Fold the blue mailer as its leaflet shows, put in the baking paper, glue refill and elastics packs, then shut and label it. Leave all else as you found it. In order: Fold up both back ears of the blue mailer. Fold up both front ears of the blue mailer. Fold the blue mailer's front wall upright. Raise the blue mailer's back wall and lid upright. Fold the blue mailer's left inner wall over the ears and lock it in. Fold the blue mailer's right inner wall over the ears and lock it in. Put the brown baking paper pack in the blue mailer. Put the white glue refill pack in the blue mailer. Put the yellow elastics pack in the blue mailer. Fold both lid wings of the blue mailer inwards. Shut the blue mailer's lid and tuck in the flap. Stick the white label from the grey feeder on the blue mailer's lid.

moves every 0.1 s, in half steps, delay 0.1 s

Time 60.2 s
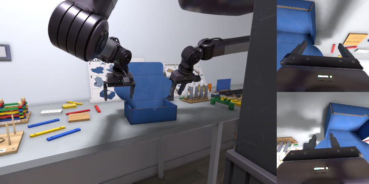C512 R552546458478590537416502445046e650478426 L472549444489592538404501471110e474489336

R581486448493448496500 L404512479484496497500
R572488452493452496500 L402516497485496495500
R558490462495464497500 L403518511485496495500
R541492474497474497500 L405520520486496497500
R520496484497486497500 L405518524486496497500
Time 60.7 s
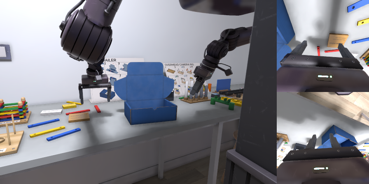C512 R569542447469593522443501418046e667461425 L445554444492597525405501467110e471489351

L409518523486496497500
L424516520488496497500
L444512514492498498500
L470504506
hold
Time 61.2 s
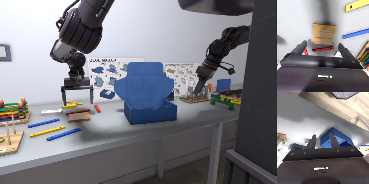C512 R570542447469593521445500417046e668461425 L427558449495599516406500465110e463484367

hold
hold
hold
hold
R502500498 L500498498
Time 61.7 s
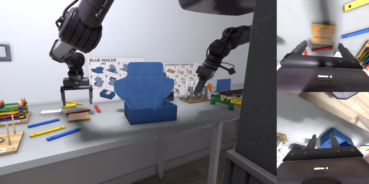C512 R570542447469593521445500417046e668461425 L427558449494599516406500465110e463484366

R503498497 L501498494
hold
hold
hold
hold
L504526499
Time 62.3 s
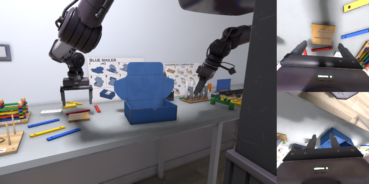C512 R570542446469593521445500417046e668461425 L427558448494599516406500465110e463484366

L504552499
L505558497
L503550497
L503542497
L502534498
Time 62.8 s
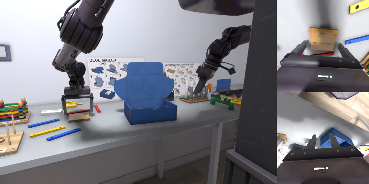C512 R570542447469593521445500417046e668461425 L428571448494599516406500465110e464484368

L502520498
hold
hold
hold
hold
hold
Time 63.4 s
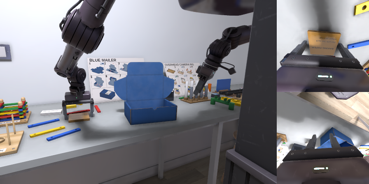C512 R570542446469593521445500417046e668461425 L428575448494599516406500465110e464484368

hold
L501496496
hold
L500498498500498500500
hold
L502498498
L502498498500500500496
hold
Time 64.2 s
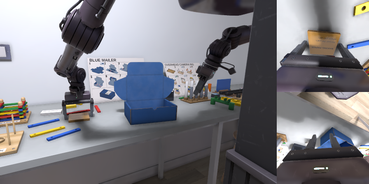C512 R570542447469593521445500417046e668461425 L428574448494599516407500464110e464484368

hold
hold
L502498498500500500496
hold
L500498498500500500496
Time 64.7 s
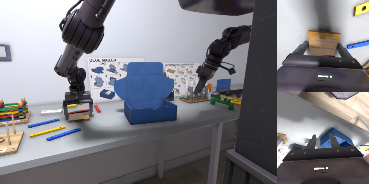C512 R570542446469593521445500417046e668461425 L428574448494599516407500464102e464484368

hold
L500498498500500500496
hold
L502498498502500500496
hold
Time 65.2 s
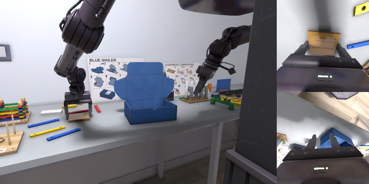C512 R570542446469593521445500417046e668461425 L428574448494599516407500465094e464484368

L500482498
L500456498
L509434496
L525424491
L549432482498502500506
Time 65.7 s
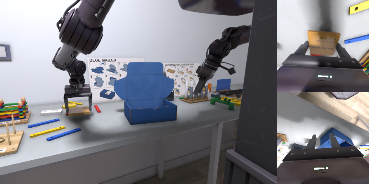C512 R570542447469593521445500417046e668461425 L430562447494598517407500464094e465485364

L579454475
L599472469500502500500
L606480466500504500500
L606480466
L605482468
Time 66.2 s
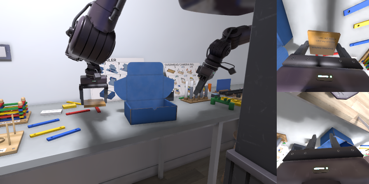C512 R570542446469593521445500417046e668461425 L455553440494598516406500467094e477492353

L605484472500502498500
L607486479500504500500
L608488491498504500500e583520496
L607490507498504500500e588518501
L605492525e552510507
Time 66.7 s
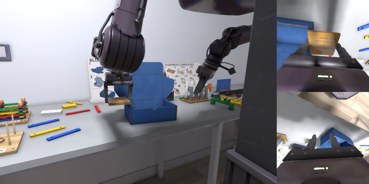C512 R570542446469593521445500417046e668461425 L484549436494599516405500469094e496497349

L600494541500502500500
L591496553502504498500
L588500556
L581500551
L567498541500502498500
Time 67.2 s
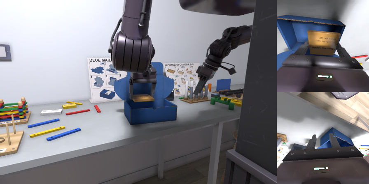C512 R570542447469593521445500417046e668461425 L509549450495599516404500471094e497497359

L543498526
L518498510
hold
hold
hold
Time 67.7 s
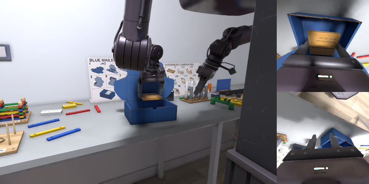C512 R570542446469593521445500417046e668461425 L515549454496599516404500472094e497497364

hold
hold
hold
hold
L497500497
hold
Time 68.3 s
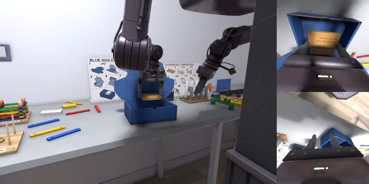C512 R570542447469593521445500417046e668461425 L515549454496599516404500472094e497497364

L498498498
L500502498
L500526498
L498552498
L495572495502502500500
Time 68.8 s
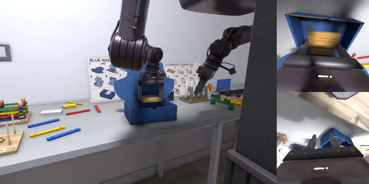C512 R571542447469593521445500417046e668461425 L515555454495599516404500472094e491496365

L495578495
L497568497502500500500e460486522
L498552498
L499538496
L501526496
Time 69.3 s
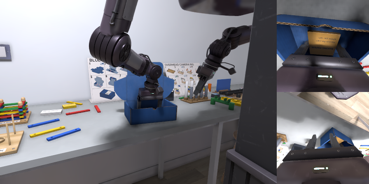C512 R570542447469593521445500417046e668461425 L514572454495598517404500473094e482493368

L500512498
hold
hold
L498500498500500500516
hold
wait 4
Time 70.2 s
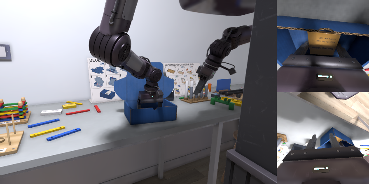C512 R570542447469593521445500417046e668461425 L514574454495598517404500473094e482493369

hold
hold
hold
hold
R504498499500504500500 L500482498
R512496501498514500500 L500454498
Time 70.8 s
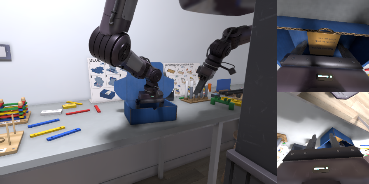C512 R570542447469593521444500417046e668461425 L514574454495598517404500473110e482493368

R521490505497524497500 L502426498
R531486507497534495500 L503404497
R539486509495542495500 L485402495
R543484510493546494500 L457416489502496502500
R543484510493546494500 L431442481503494503500
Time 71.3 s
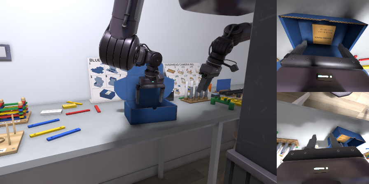C512 R579539449479595525422499437046e669459424 L512551454495598518404500472110e494497362

R539486511493544494500 L407470475505492503500
R531488507495538495500 L393488472505492503500e481498473
R521490505497528495500 L389492473505492503500e475496476
R514494501498516498500 L391492474505490503500e475494476
R506496499498508500500 L393490472505490503500e472492477
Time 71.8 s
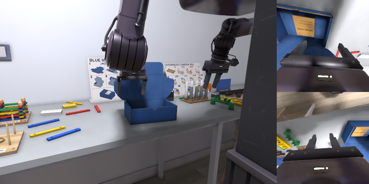C512 R587536452491596525406500467046e668460425 L486545447491597522406499465110e491497353

L395490473505492503500
L395490473505492503500
L393490472505492503500
L393490472505492503500
R500500498 L393490474505490503500
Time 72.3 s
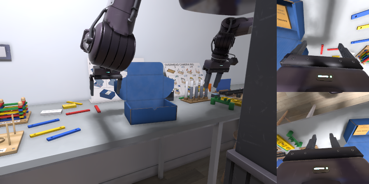C512 R588536452492597525405500469046e668460425 L457542440486596526409499458110e483494347

L393490474507490504500
L393490472507492504500
L395488473505492503500
L395488473505490503500
L395490475505490503500
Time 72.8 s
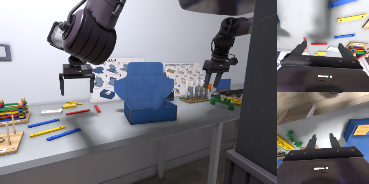C512 R588536452492597525405500469046e668460425 L427540433482594530413499450110e472489343

L395490473505492503500
L395488473507492504500
L395488473507492506500
L395488473505490505500
L405490475505492503500
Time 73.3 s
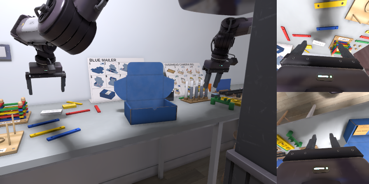C512 R588536452492597525405500469046e668460425 L397538426476591534418499443110e461482344

L425492479505494503500
L452492485
L481494494
L498496498500498500500
hold
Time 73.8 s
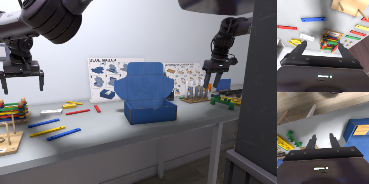C512 R587536452492597525405500469046e668460425 L382536422474590535420500440110e457479345

hold
hold
hold
R503498497 L506498499
hold
hold
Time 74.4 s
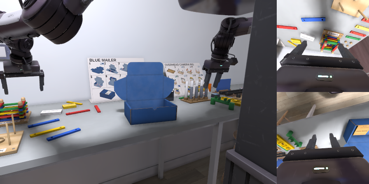C512 R588536451492597525405500469046e668460425 L383536422474590535420500440110e457479345

hold
B499503496
B496511484
B492523467
B489534452
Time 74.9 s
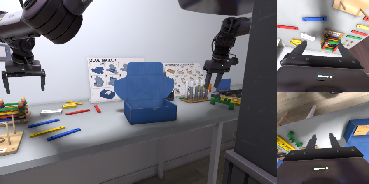C512 R589536449493597525404500472046e667460417 L384536427475590536418500442110e453479347

B487542442
B486547436
B485547435
B486544438
B489537447
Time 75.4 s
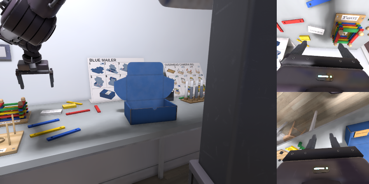C512 R587535427499597526400501494046e657460377 L382536452484590541407501462110e432479360

B492528459
B495517475
hold
hold
B500500500
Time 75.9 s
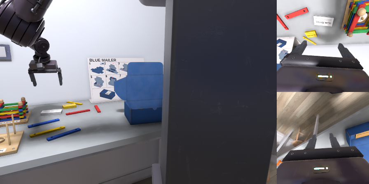C512 R586535418502597526400500505046e652459364 L385537465488590542404500473110e426479366

R503506497 L502502498
R495518497e497524503 L497520497e499516504
R495532497e498538502 L495536497e499534504
R500546498e500544500 L499546496e502542502
R504548499e500542498 L502544498e502540502
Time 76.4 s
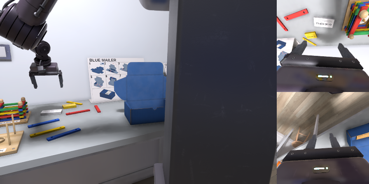C512 R586541418502597526400500505046e651466364 L385542465488590542404500473110e426485366

R504544499e500542500 L504540499e500540502
R503538497e500542502 L504536499e500540502
R501538496e500542502 L503536497e500540502
R500536498e500542502 L501534496e499540504
R502526498e499540506 L500524498e499538504
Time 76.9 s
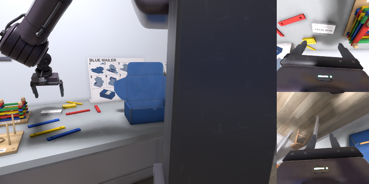C512 R586553418502597526400500505046e651477364 L385554465488590542404500473110e426497366

hold
R502500498
hold
hold
hold
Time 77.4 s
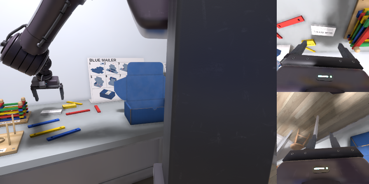C512 R586555418502597526400500505046e651480364 L385556465488590542404500473110e425499366

hold
hold
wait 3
L503526497
L505554495
L505562495
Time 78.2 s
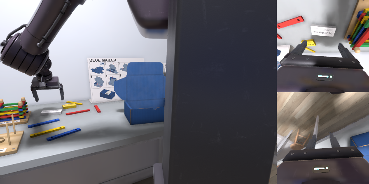C512 R586556418502597526400500505046e651480364 L385561465488590542404500473110e426500366

L503552497
L503546497
L503536497
L502518498
L502504498
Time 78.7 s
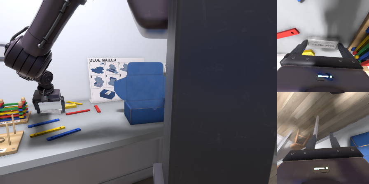C512 R586556418502597526400500505046e651480364 L386574465488590542404500473110e428501366

hold
hold
L500498498500500502496
hold
L500498498500500500500
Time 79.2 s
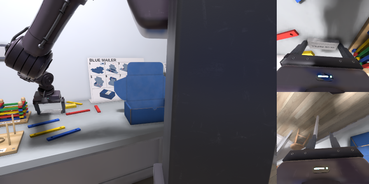C512 R586556418502597526400500505046e651480364 L386574465488590542404500473110e428501366

hold
hold
L503496497500500500496
hold
L502498498500500500496
